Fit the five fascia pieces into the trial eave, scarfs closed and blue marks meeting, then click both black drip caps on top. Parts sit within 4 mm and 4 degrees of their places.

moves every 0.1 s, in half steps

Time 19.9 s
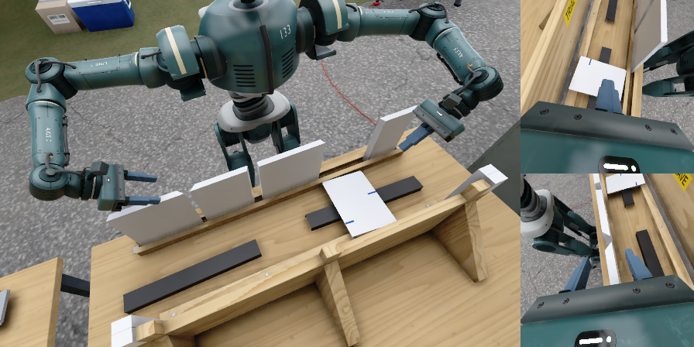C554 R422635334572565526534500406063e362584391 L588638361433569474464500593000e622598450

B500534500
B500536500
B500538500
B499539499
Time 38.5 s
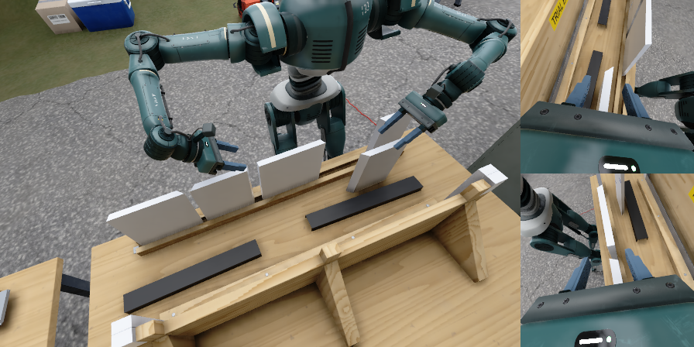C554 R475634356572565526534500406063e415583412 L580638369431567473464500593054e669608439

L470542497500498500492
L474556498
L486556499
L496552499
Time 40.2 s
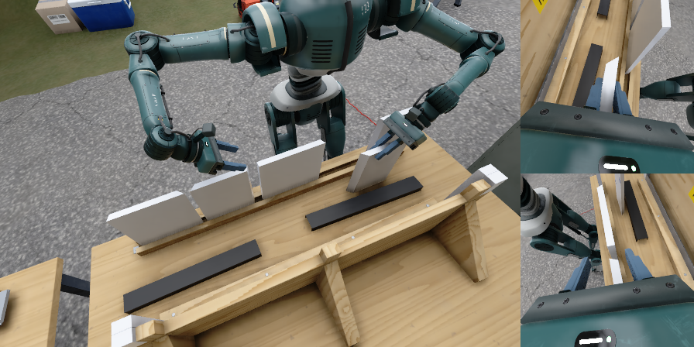C554 R475635356572565526534500406063e415583413 L575654368431567473464500593019e666616437

L501448498
L501428496e505462486
L506428489
L521442466
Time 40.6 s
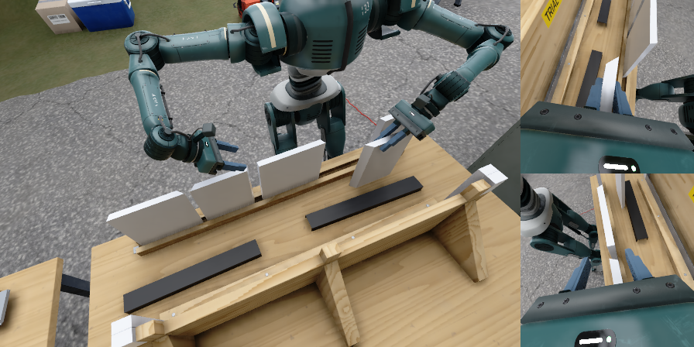C554 R475635356572565526534500406063e415583412 L576641368431567473464500593019e667610435

L541464441
L554484420
L559496414500500500500
L560500412
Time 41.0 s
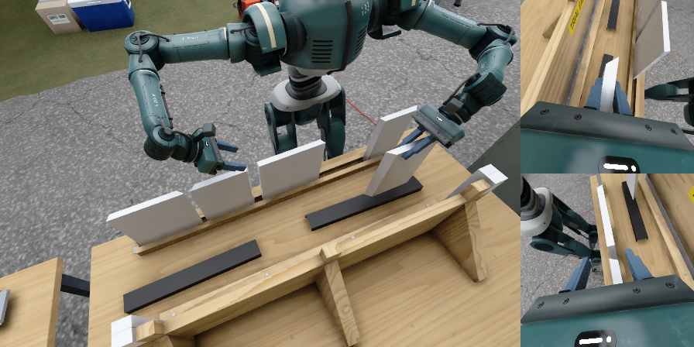C554 R475635356572565526534500406063e415583412 L586637353430567474464500593019e664609430

L559498417
L548498431
L536498450
L518498473
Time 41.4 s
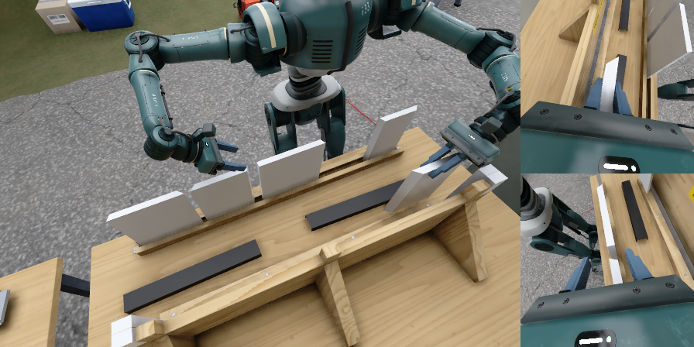C554 R475635356572565526534500406063e415583413 L596637338430567473464500593019e660609423

L506498492
hold
hold
hold
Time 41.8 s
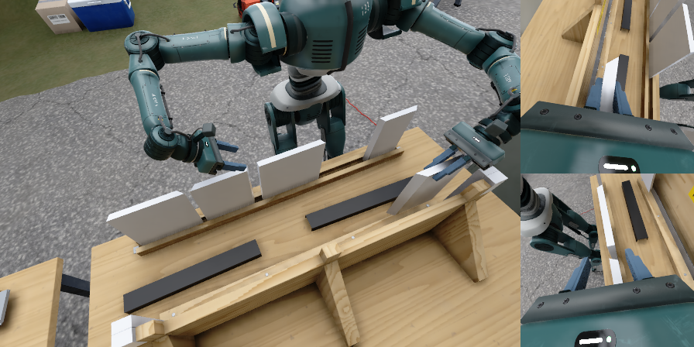C554 R475635356572565526534500406063e415583413 L597637337431567473464500593019e659609422

L509500482
L515502464
L516500459500500497500
L514500465
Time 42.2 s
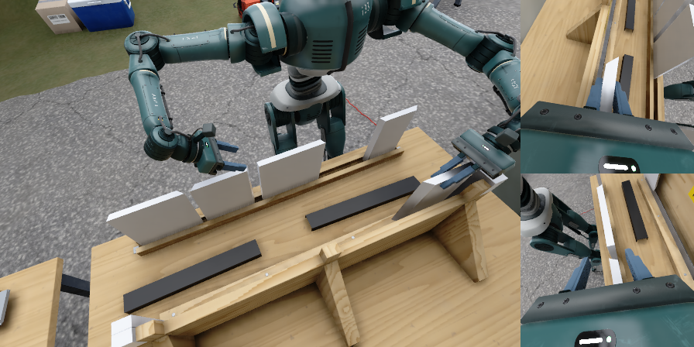C554 R475635356572565526534500406063e415583413 L599637330431567473464500593019e656608418

L513498470
L511500476
L508514486
L506528495
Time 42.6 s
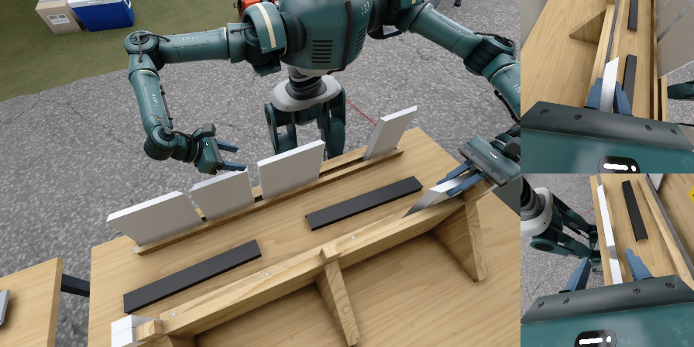C554 R475635356572565526534500406063e415583413 L601639326431567474464499593019e653608414

L507534501
L509530502
L510522503
L512512504
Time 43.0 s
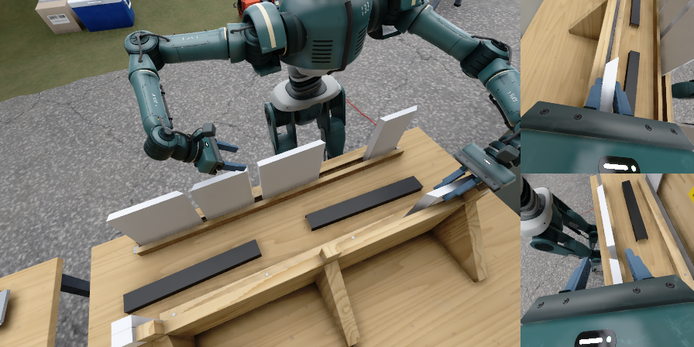C554 R475635356572565526534500406063e415583413 L603645327431567473464500593019e653611415

L509508502
L506512502
L506512502
hold
L507508501
hold
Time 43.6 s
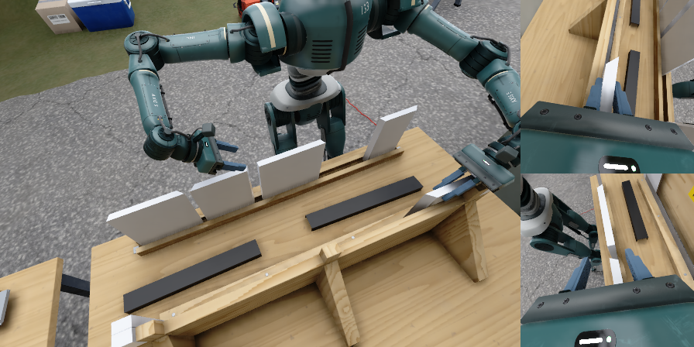C554 R475635356572565526534500406063e415583413 L603646327430567473464500593019e653612416

L507510501500500497519
L507508501
hold
L497498500
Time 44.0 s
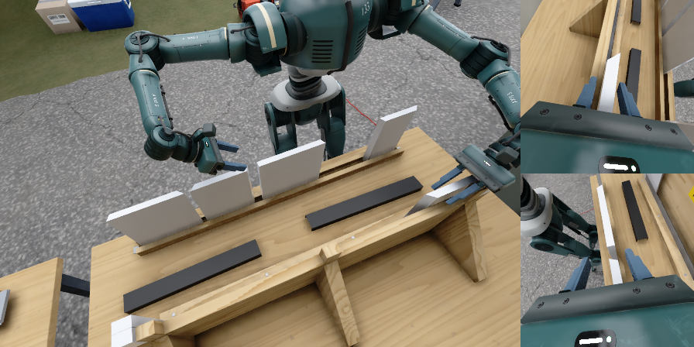C554 R475635356572565526534500406063e415583412 L604647327431567473464500593038e653612416

hold
hold
hold
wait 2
L500476500
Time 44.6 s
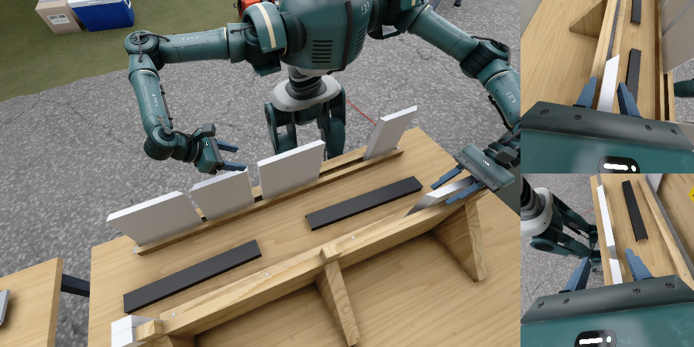C554 R475635356572565526534500406063e415583412 L603647327431567473464501593038e653612416

L502450501
L501428506
L499426517500500500506
L499442547
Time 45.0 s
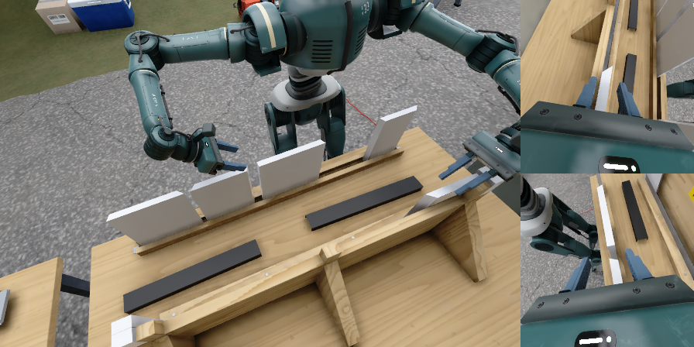C554 R475635356572565526534500406063e415583413 L603634329431568473464501593039e656606417

L500468578500500503511
L501486597
L500492601502500501505e552494586
L497496602
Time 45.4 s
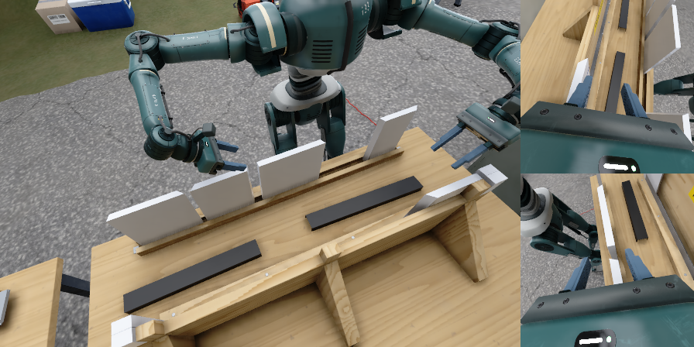C554 R475634356572565526534500406063e415583412 L603629347431567473464501593055e666605431

L497496602500500500505
L500496601
L501496597500502503503
L499496577
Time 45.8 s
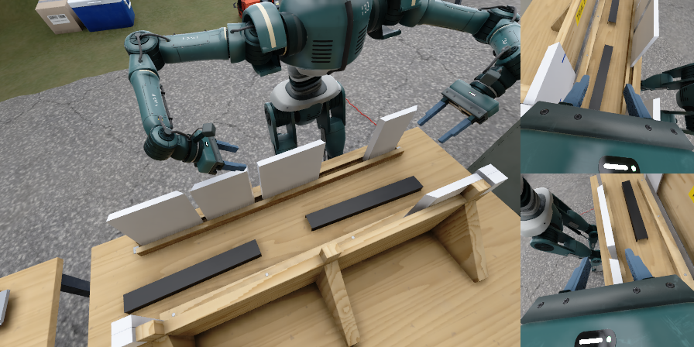C554 R475634356572565526534500406063e415583412 L603628368431567472464501593062e673603450

L499500557
L500500530
L500500510
hold
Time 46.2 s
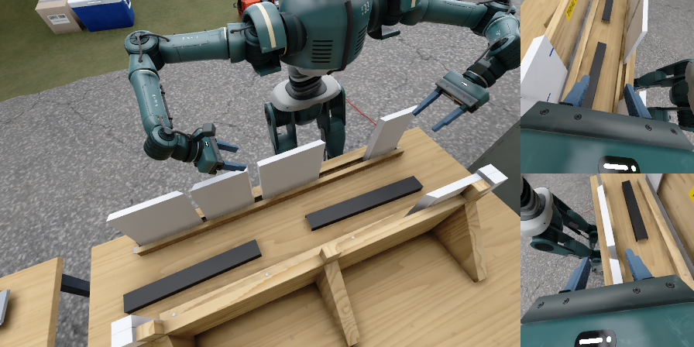C554 R475634356572565526534500406063e415583412 L603628376431567473464500593062e675603457

hold
hold
hold
B500498500
B500494500
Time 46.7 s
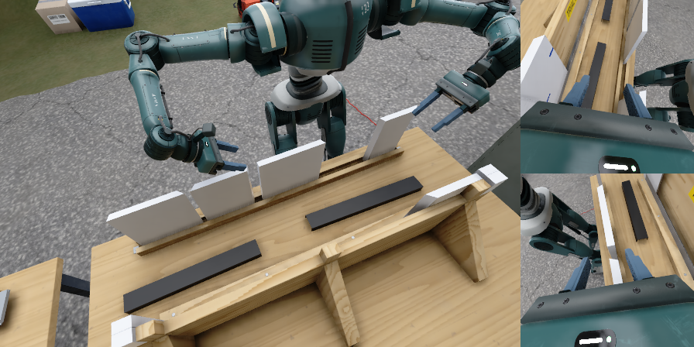C554 R475634356572565526534500406063e415583412 L603628375430567473464500593062e674603456

B500489500
B500485500
B500481500
B500477500
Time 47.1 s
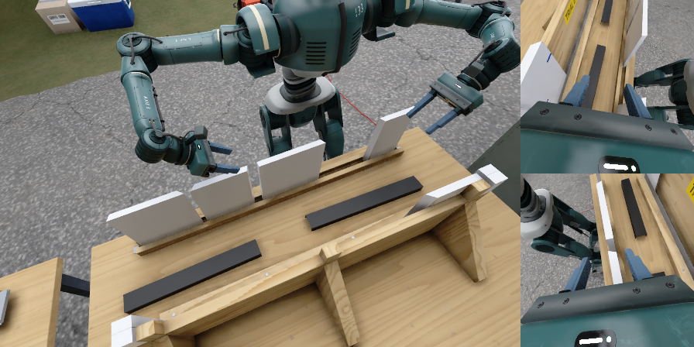C554 R470634354572565526534500406063e410583410 L597628373430567473464500593062e669603454

B500473500
B500470500
B500467500
B500465500
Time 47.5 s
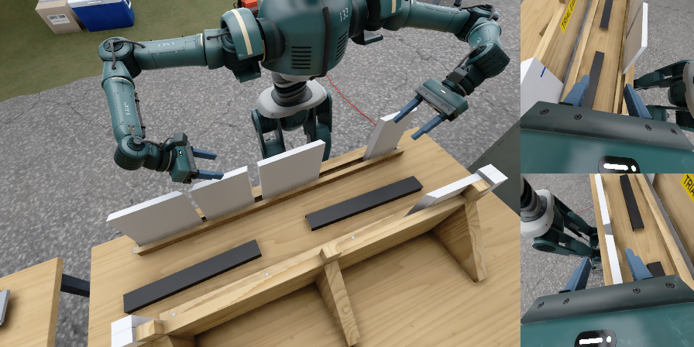C554 R458634350572565526534500406063e398583406 L586628369430567473464500593062e657603450

B501463499
B501462499
B500461500
B500460500
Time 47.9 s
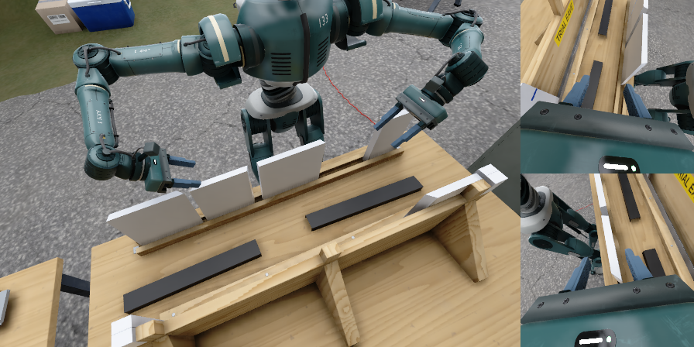C554 R443635344572565526534500406063e384583400 L571628363430567473464500593062e643603444

B500461500
B500462500
B500463500
B500464500
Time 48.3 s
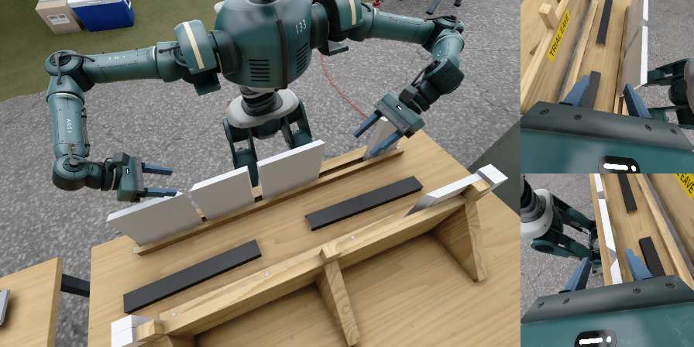C554 R428635338572565526534500406063e368583395 L556628357430567473464500593062e628603438

B500466500
B500469500
B500473500
B500477500
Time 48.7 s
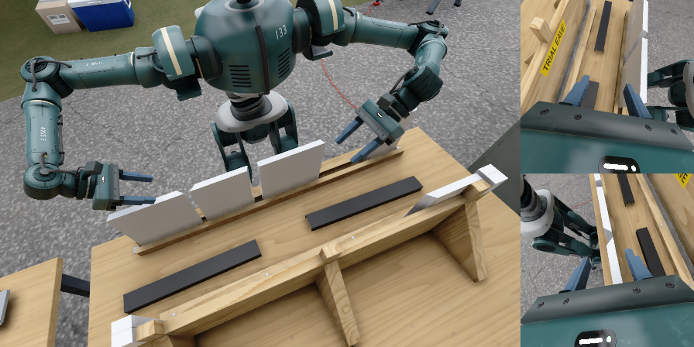C554 R416635334572565526534500406063e356583390 L543628352430567473464500593062e615603433

B500480500
B500484499
B500488500
B500492500
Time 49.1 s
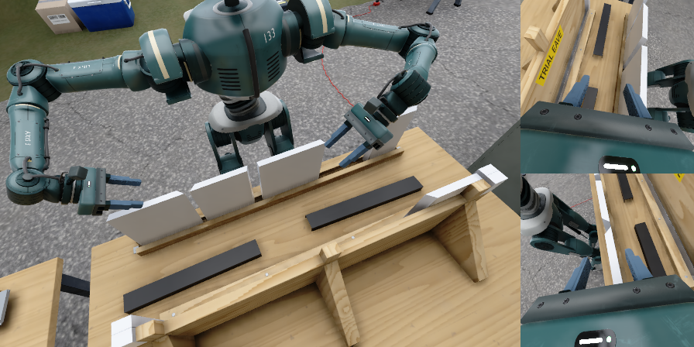C554 R409635331572565526534500406063e350583388 L537628350430567473464500593062e609603431

hold
hold
hold
hold
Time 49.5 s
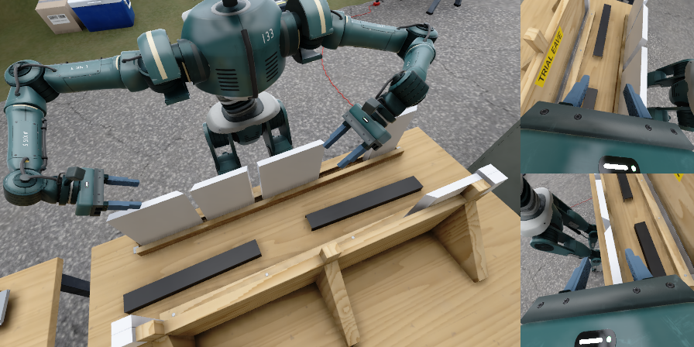C554 R408634331572565526534500406063e349583387 L536628350430567473464500593062e608603430

hold
hold
R507522498500500500491 L525500514
R512542494500498500486 L552500528
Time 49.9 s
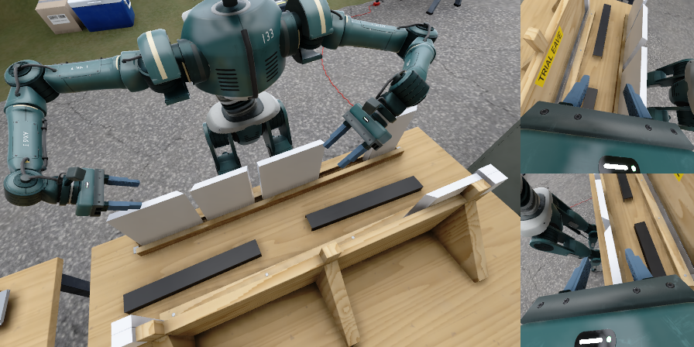C554 R409636331572565526534500406059e349583387 L538628350430567474465500593062e608602432

R511554496 L577500541501500498500
R505552496500500500496 L589502548
R501548498500500500500 L596502552
R501540498500500500460 L597502555501500498500
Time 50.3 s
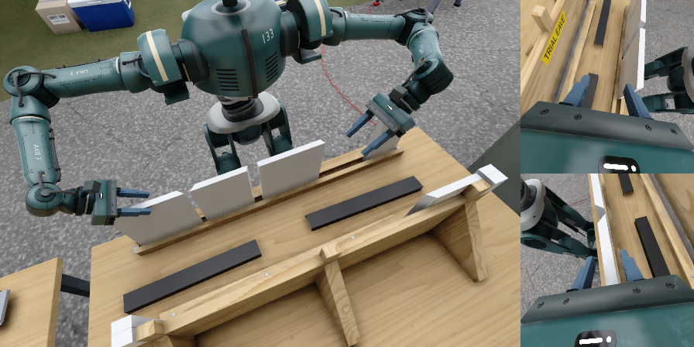C554 R410647330571565527535500406046e350585382 L555628360431567474464500593062e609598448

R500526500500500500460 L595502553
R500508500499500502463 L596502552
L596500552501500498500
L595500553
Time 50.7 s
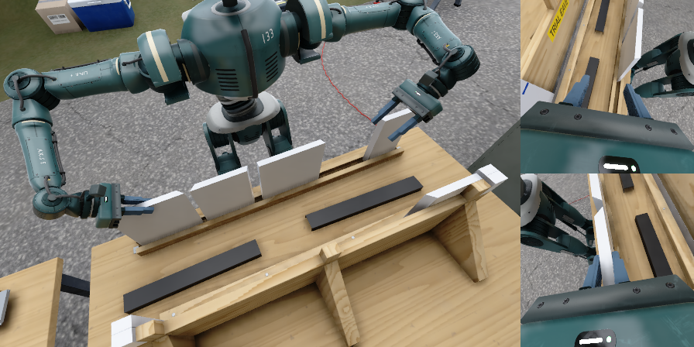C554 R410650330571565526535500406019e350586381 L575628371432568473464500593062e607592460

L594502552501500498500
L595504553
L596502552502500497500
L592502551
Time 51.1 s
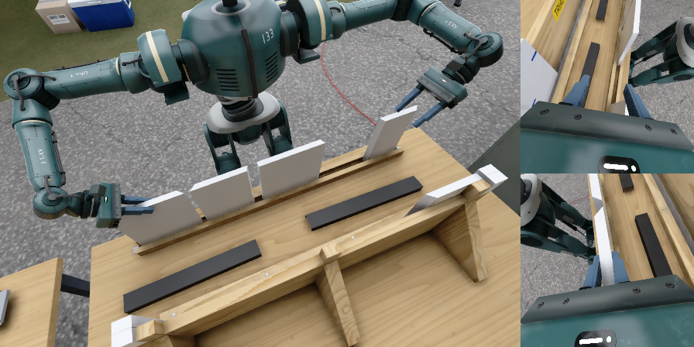C554 R410650330571565526534500406019e350585381 L595629382432569474464500593062e605589466

L574502542
L552502530
L529500515
hold
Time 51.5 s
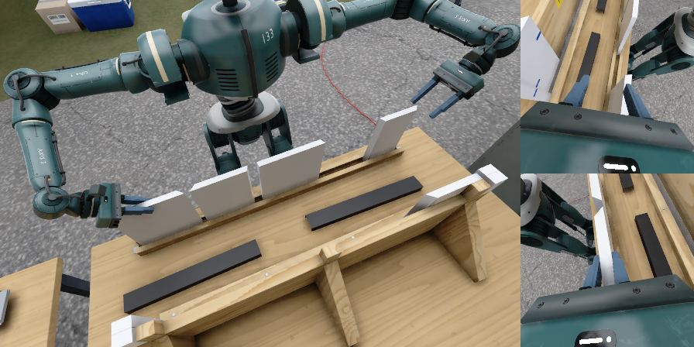C554 R410650330571565526534500406019e350585381 L607629388433569474464500593062e605588467

hold
hold
hold
hold
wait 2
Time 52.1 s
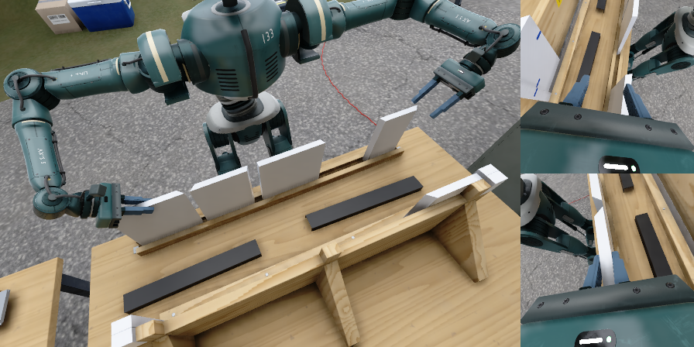C554 R410650330571565526535500406019e350585381 L607629388433569474464500593062e605588467

R500472500
R501446498
R510432487
R519438472
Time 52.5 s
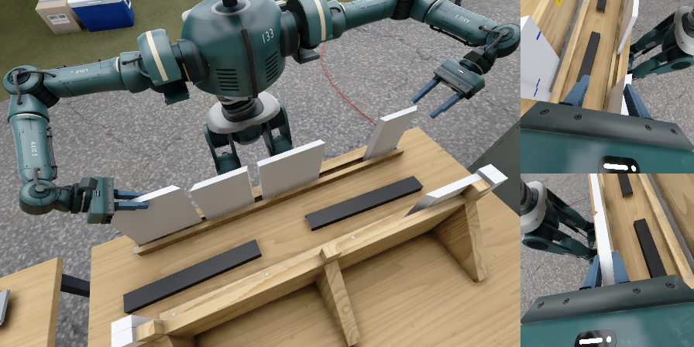C554 R412640328571566526535500406019e349585383 L607629388433569474464500593062e605588467

R540460445
R563482432
R588496449
R601498477
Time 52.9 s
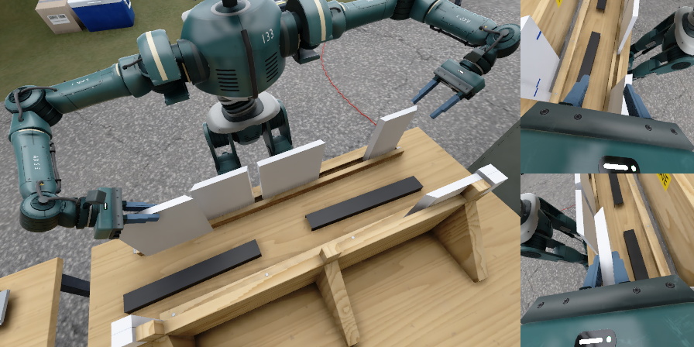C554 R426637317571565527535501406019e353590370 L607629388433569474464500593062e605588467

R608498498 L500500503
R610496504
R609498506
R609498506
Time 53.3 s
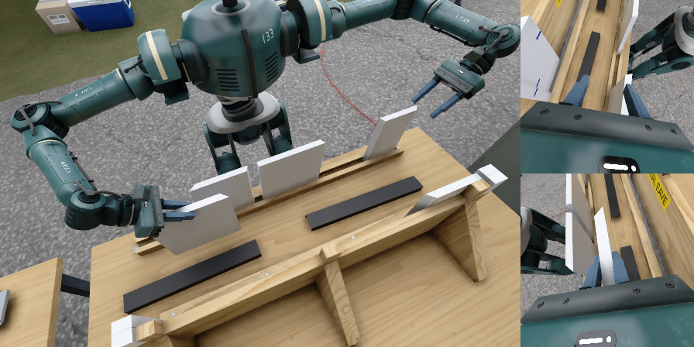C554 R449637318571565527535501406019e359595360 L607629388433569474464500593062e605588467

R609496506e538516444
R609496506498500499500e545510441
R608496505
R608498508
